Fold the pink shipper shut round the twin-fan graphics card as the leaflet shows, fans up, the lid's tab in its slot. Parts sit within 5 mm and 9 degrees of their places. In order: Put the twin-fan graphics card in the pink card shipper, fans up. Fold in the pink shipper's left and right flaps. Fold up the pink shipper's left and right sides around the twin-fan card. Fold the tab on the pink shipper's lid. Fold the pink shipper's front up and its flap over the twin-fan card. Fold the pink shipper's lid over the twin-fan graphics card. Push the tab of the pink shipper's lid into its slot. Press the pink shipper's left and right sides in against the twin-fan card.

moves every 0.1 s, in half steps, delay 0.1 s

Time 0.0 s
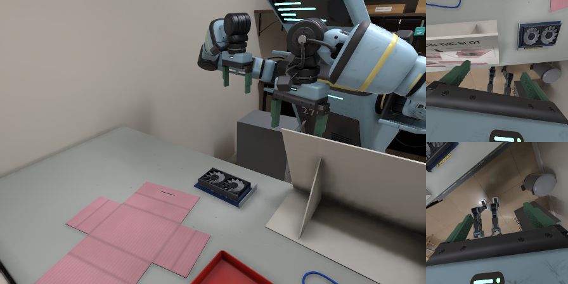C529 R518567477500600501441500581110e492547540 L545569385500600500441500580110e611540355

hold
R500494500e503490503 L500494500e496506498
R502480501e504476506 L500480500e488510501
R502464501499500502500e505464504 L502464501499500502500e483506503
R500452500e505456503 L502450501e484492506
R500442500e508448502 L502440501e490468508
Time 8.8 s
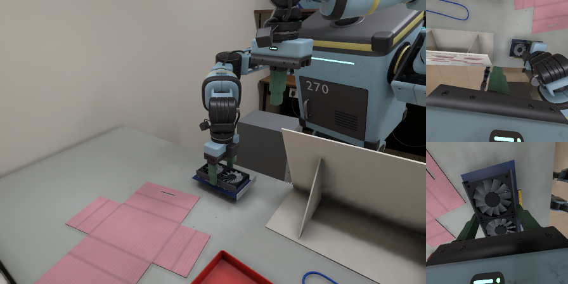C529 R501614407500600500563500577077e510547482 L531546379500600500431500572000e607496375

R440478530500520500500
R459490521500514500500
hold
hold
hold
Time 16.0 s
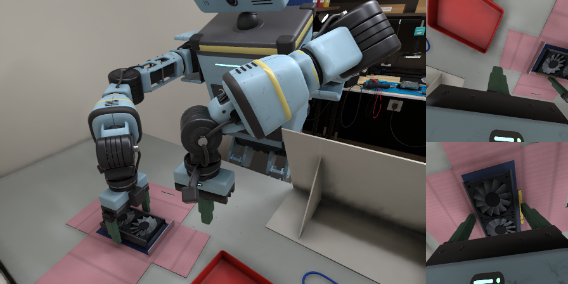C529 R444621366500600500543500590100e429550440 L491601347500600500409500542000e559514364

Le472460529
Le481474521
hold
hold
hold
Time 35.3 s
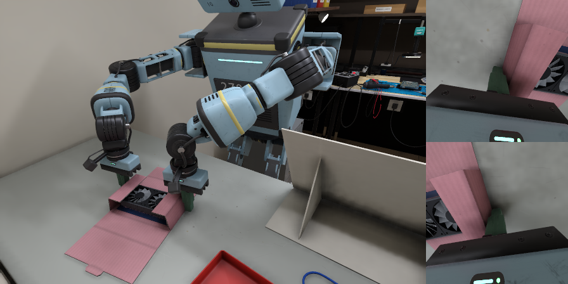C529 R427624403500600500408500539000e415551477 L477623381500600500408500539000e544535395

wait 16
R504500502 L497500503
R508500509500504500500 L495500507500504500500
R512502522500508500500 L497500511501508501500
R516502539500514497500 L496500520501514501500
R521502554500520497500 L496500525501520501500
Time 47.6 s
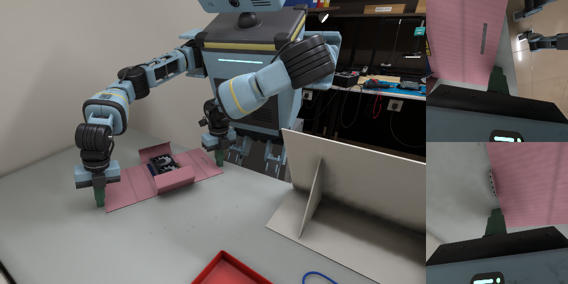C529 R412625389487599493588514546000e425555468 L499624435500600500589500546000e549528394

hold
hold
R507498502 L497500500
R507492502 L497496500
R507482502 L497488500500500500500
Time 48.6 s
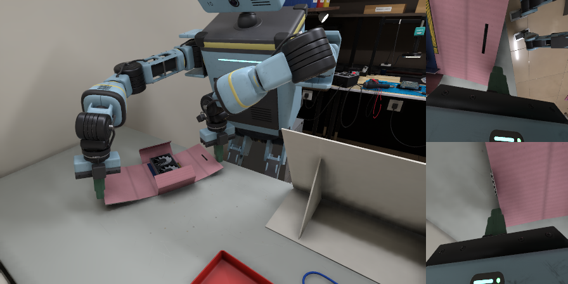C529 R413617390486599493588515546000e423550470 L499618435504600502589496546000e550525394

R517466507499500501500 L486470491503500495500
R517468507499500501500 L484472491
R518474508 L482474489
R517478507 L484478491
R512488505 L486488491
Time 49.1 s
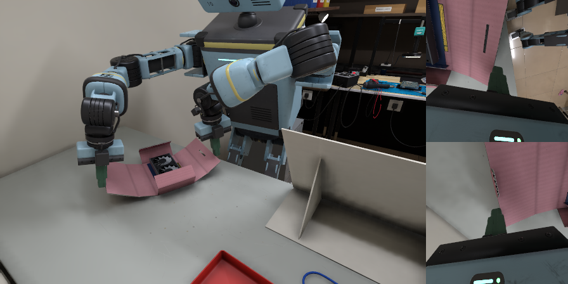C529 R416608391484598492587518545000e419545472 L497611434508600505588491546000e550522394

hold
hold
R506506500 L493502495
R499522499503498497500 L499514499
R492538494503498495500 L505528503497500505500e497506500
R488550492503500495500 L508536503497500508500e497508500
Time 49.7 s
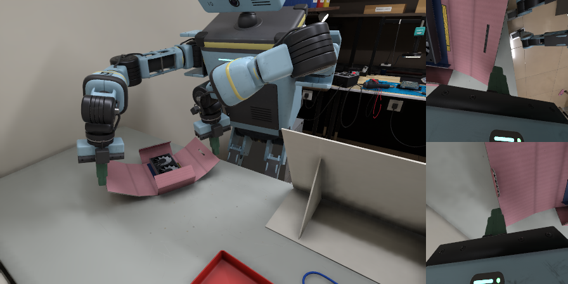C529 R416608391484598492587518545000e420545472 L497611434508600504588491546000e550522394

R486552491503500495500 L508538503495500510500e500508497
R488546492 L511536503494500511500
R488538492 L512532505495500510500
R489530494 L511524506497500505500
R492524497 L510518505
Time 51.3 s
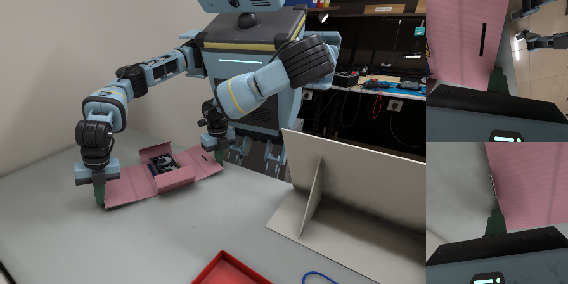C529 R412623390487599493588515546000e424554469 L499624435504600502589496546000e549528394

R510474505497500505500 L492484497503500495500
R515468505497500505500
R517466507497500505500
R519468507498498507500
R519470507498498507500
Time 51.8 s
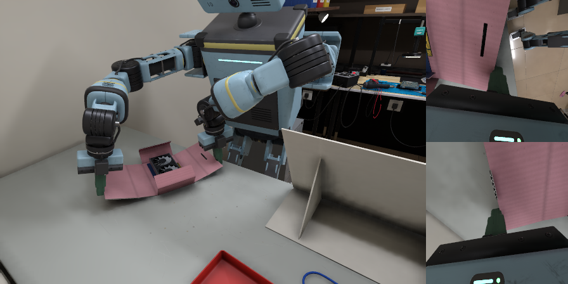C529 R414615391480598490587522545000e420549472 L499621435508600505588491546000e548528394

R521476508497500505500
R519486507
R518496508 L495498497500500500500
R517504507 L493488495503500495500e494492505
R515508505 L490478495506500489500
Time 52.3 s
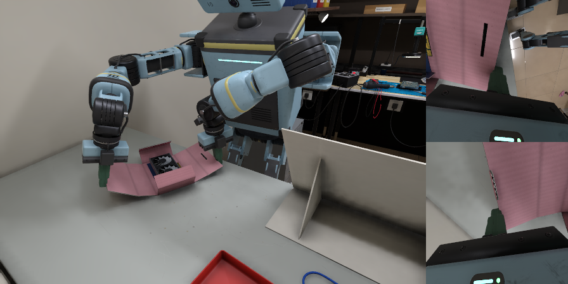C529 R416609392476596488586527544000e417545474 L499621435509599505588489546000e548528394

R515512505 L486472494506500486500
R515518505 L485472492506502486500
R514520504 L482474492506502489500
R514520504 L482480492505500493500
R515520505 L484488491
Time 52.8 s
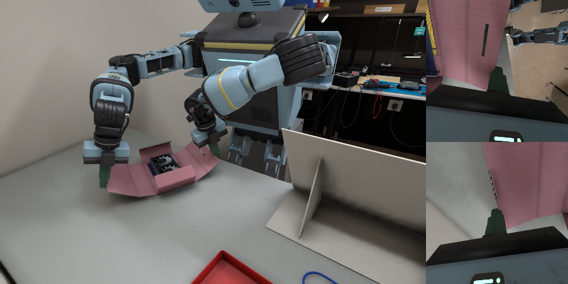C529 R416610392475596487585528544000e417545474 L497614434523597512586474545000e546527396

R515518505 L485494492
R517516504 L485498492
L485500492
R518514505 L485502492
L484502491
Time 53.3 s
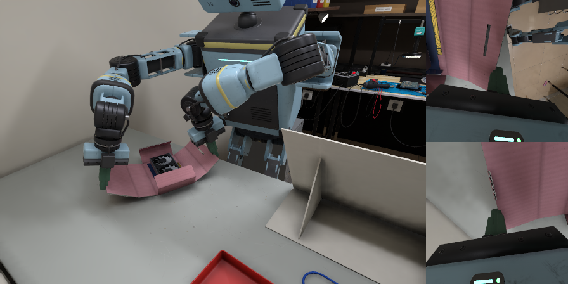C529 R416611392475596487585528544000e418546474 L496612434524596513585473545000e545527396

L481502490
L481504490
L479506489
L481504490
L485504492498502504500
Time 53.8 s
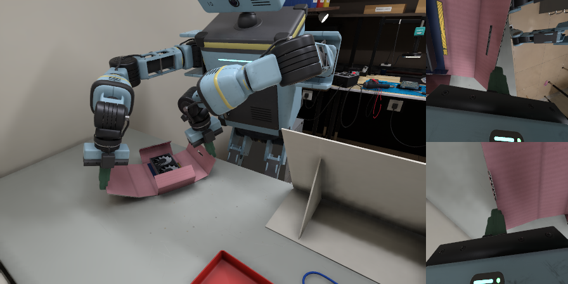C529 R416612392475596487585528544000e417546474 L493612432523596512585473545000e544528397

L488504492497502505500
L490504495497500508500
L493504495497500508500
hold
hold
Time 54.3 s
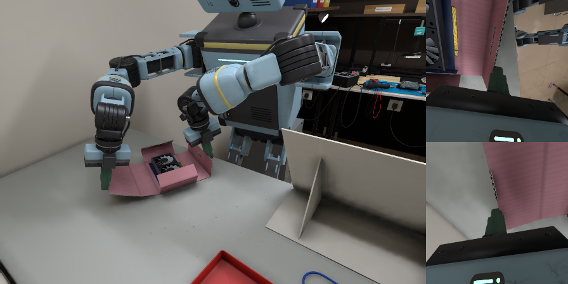C529 R417612393476596488586527544000e418547474 L491612431519598510587478545000e544527397

L499504499500500503500
hold
hold
R511504503 L497518497492500512500e503490500
R510504505 L495532494486500523500
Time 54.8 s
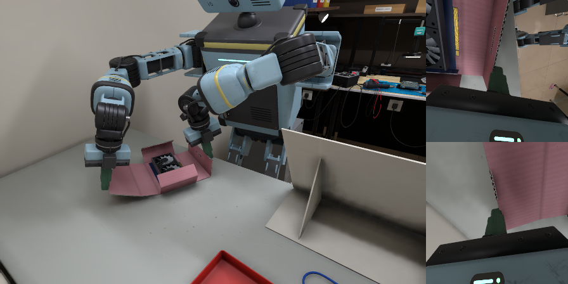C529 R417612393476596488586527544000e418547474 L491613431517598509587481546000e545527396

R510500505 L493540493484500530500
R507496502 L489540491484500533500
R508496503 L495546494486500526500
R508496503 L491554492490500519500
R507498502501498499500 L489554491495500510500
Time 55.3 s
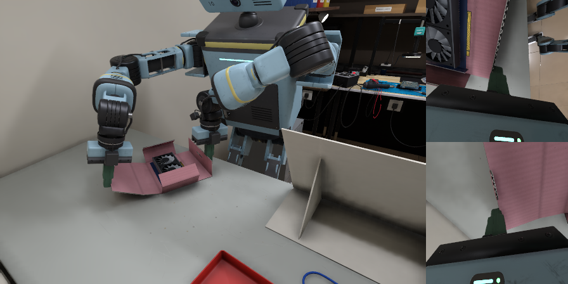C529 R419610394476596487586527544000e417546475 L490617431490599495588511546000e548522396

R492510494501500499500 L493502495502500496514
L493502495503500492505
hold
hold
hold
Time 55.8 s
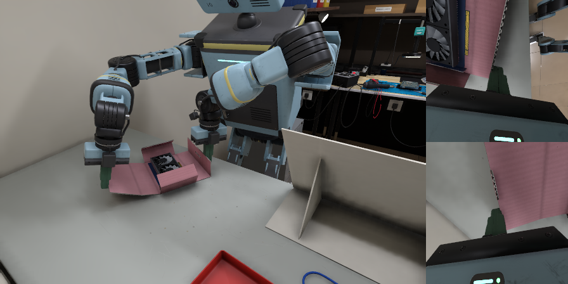C529 R417611393476596488586527544000e417546475 L489616430491599495588510547000e548522396

hold
hold
R507504499500498497500 L499510499
R510502499502498496500 L497514497
R513500499502498496500 L497518497
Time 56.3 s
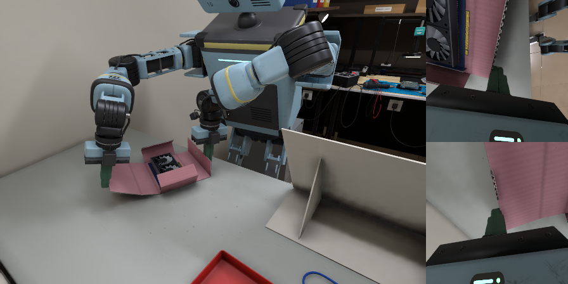C529 R417610393476596488586527544000e417546475 L489616430490599495588511547000e548522396

R514500501 L497520497
R515500502499498499500
R518498502499498501500 L497520497
R520498504
R521500505
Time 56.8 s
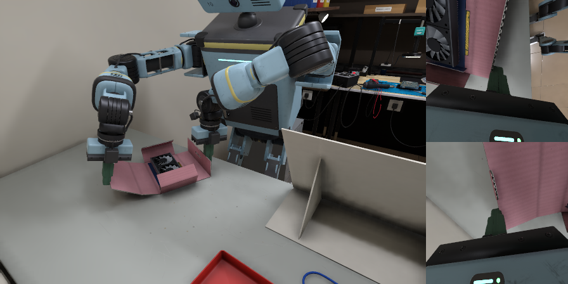C529 R418608394474596486585529544000e416545476 L489616430490599495588511547000e548522396

R521504505
R520506504
R520508504
R518508502
R515510502
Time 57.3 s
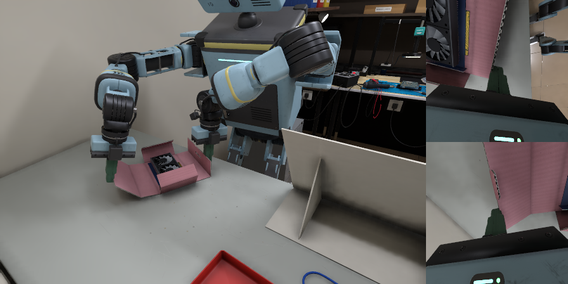C529 R421607395474596486585529544000e416544476 L489616430490599495588511547000e548522396

hold
R510510499
hold
hold
hold
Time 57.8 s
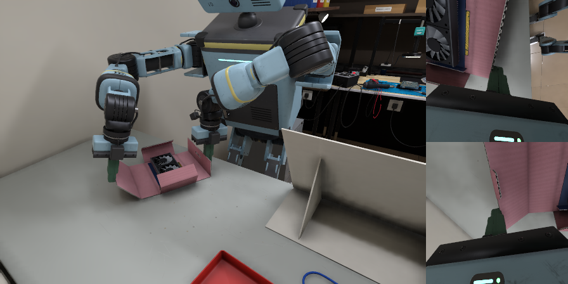C529 R421607395475596486585529544000e415544476 L489616430490599494588512547000e548522396

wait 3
R506514500503500495500 L500510497500502500500
R503518500 L503498497501504501500
R501520501505500493500 L502492496500502503500
R503520500505500490500 L499490496498502504500
R503524500506500489500 L493492495497500503500
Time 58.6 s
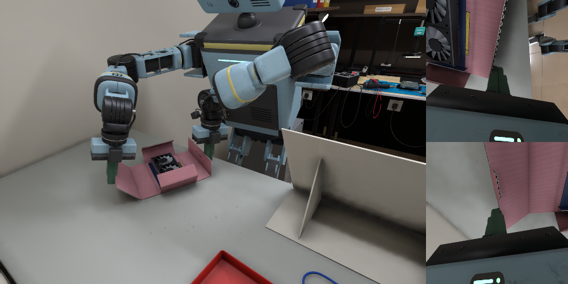C529 R421609395477597488586526544000e416545476 L489615430489599495588512545000e549521395

R504526499506498489500 L489492494497500505500
R506526500508498488500 L484488491495500510500
R510526502506498486500 L477482486495500512500
R511522503505498490500 L475482487494500514500e500484506
L475482487494500514500
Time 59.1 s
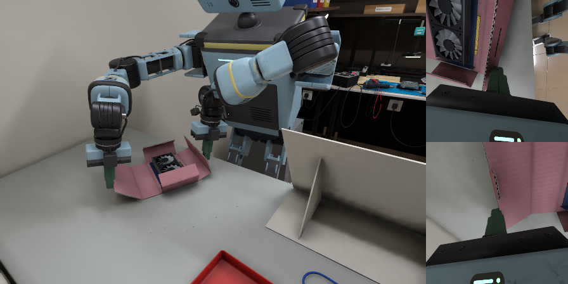C529 R420613395486599492588516545000e417548475 L487612429483598492588518545000e550519395

L478480487492500515500
L482480489492500515510
L486484491494500514500
L489490494492500512500
L493494495
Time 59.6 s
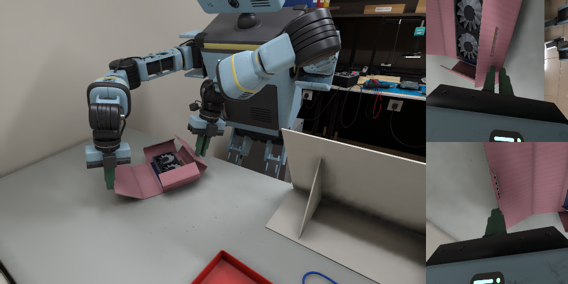C529 R420613395487599492588515545000e417548475 L482607427472595486584531543009e552516396

L497498497498500504500
L497500497
hold
hold
hold
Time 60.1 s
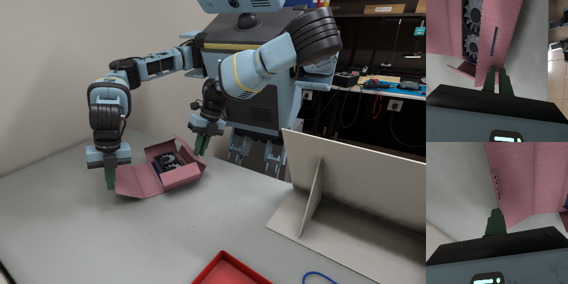C529 R420614395487599492588515545000e417548475 L481606426468594484583535543009e552516396

L503500500499500501516
L505502503498500504532
L499506499495500507500
L490512495495500507522
L488520495497500505500
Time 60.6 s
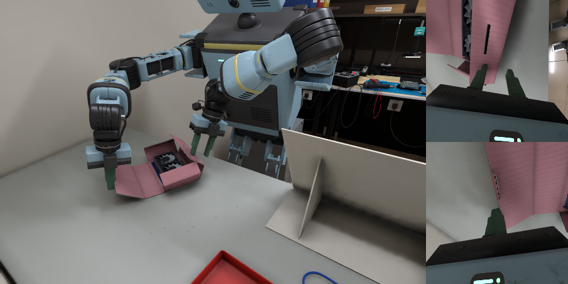C529 R420614395487599492588515545000e417548475 L482607426466592482582539542048e552516395

L486526494498500507500
L485526492498500507500
L485524492498500504488
L484518491
L485514492501500499483e487506506
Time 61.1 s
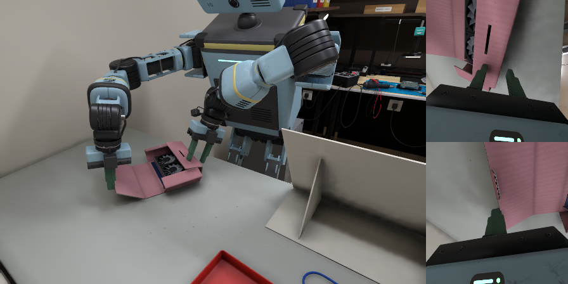C529 R420614395487599492588515545000e417548475 L478612425461590480580544541038e550521395

L485506492
L489508494500500497493
L486508494
L486506494500500500500
hold
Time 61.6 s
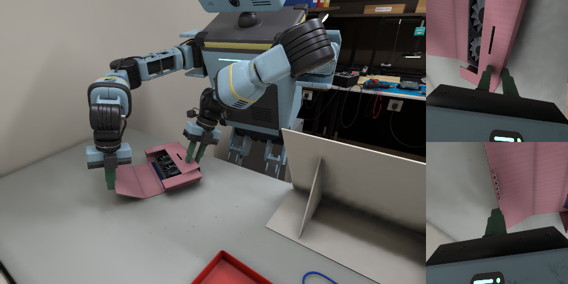C529 R420614395487599492588515545000e418548475 L475612423462590480580543541023e549521396

L495506497
L496506498500500500507
hold
hold
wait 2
R516494509504500496500
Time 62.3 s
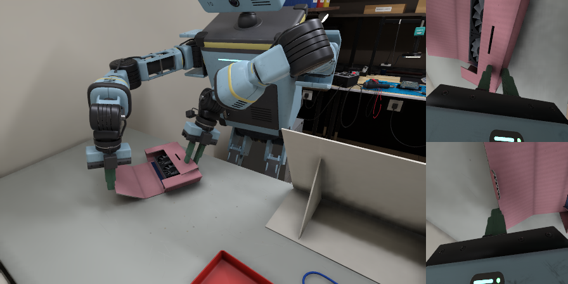C529 R420614395487599492588515545000e417548475 L475612423461590480580543541023e548521396

R530482516506500492500
R537480521506500489500
R540488521506500489500
R539500519508500488500
R540512521508500485500
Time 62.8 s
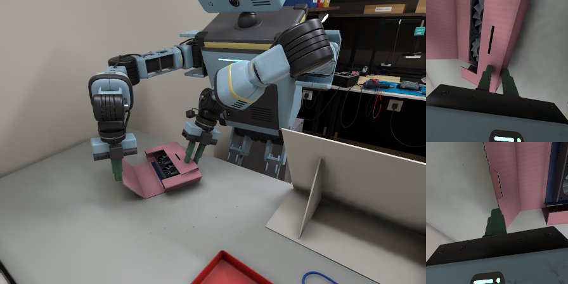C529 R427607398493600496589508545000e416546476 L475612423461590480580543541023e548521396

R536520519509500484500
R528516513509500484500
R523514511510500481500
R522514510510500478500
R522508510513500478500
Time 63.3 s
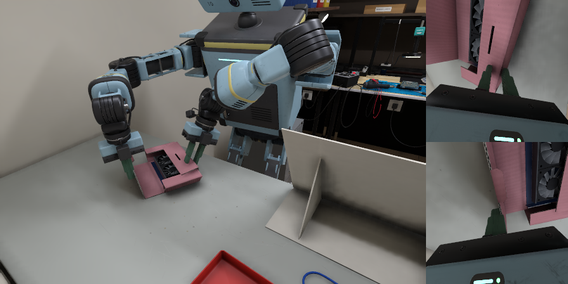C529 R434610402509600504589490545000e416548476 L475612423461590480580544541023e548521396

R526502511511500479500
R533492516510498481500
R534482518508498485514
R533480516506500489510
R528484513503500492524
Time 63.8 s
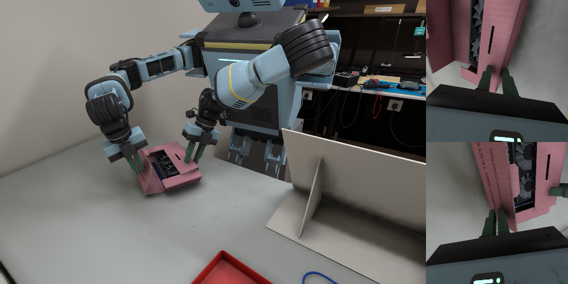C529 R441606406524596512585473544012e417550475 L475612423461590480580543541023e548521396

R522488510503500492500
R517494507503500492534
R514500506505500493500
R515504508503500495525
R518508508503500495500
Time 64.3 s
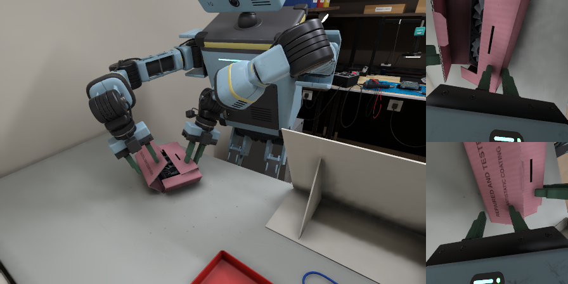C529 R446604408530594515584467543057e417550476 L475612423461590480580543541023e548521396

R518510508503500495516
R519514510502500496500
R519516510502500496500
R519518510502500496500
R519518510502500496495
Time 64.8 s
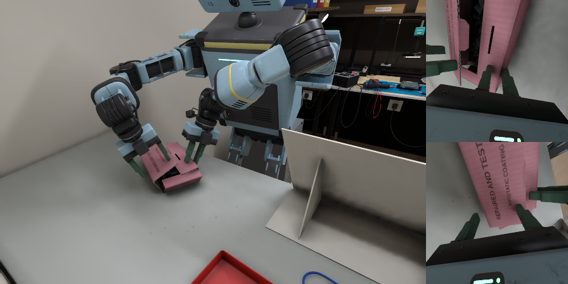C529 R451607411534593517582462543080e416552477 L475612423461590480580544541023e548521396

R518516508502500496500
R517514507502500496490
R515510508502500496500
R515510508502500496493
R514510506503500497500
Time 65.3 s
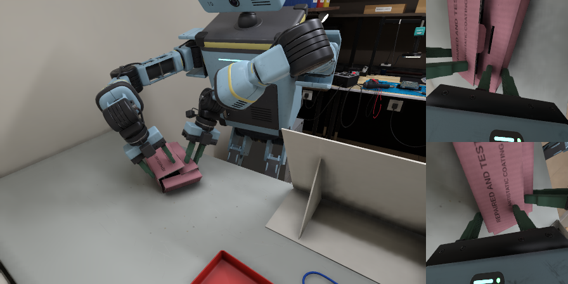C529 R456610413537591518581458542061e416555477 L475612423461590480580544541023e548521396

R510510505
hold
R505510503
hold
hold
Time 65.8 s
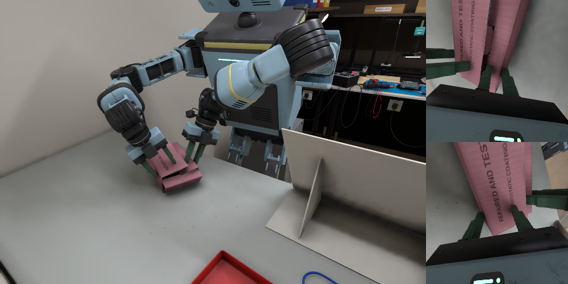C529 R457610414537591519581458542060e416556477 L475612423461590480580543541023e548521396

hold
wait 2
R504508502
R500508500
hold
R500510500
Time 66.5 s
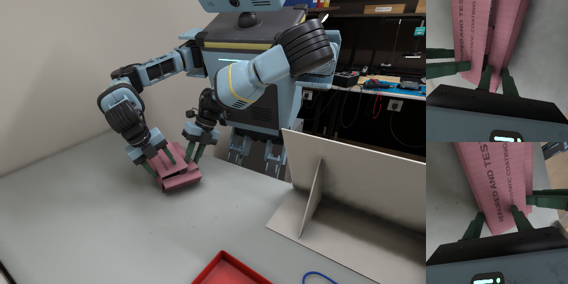C529 R457611414538591519581458542060e416556477 L475612423461590480580544541023e548521396

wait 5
R500504500
hold
R497502500
R496502498
R495502497
